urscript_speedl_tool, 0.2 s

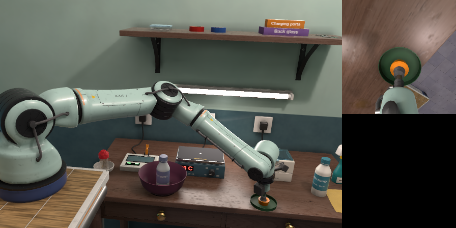R 355 642 922, 15 98 13, 66 0 -75, 40. Camera 1415, 1 33 94, 100 -3 0

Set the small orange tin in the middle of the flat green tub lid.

speedl(in_tool([-0.002, 0.002, 0.003, 0.00, -0.03, 0.00]), a=5)
rq_move(0)
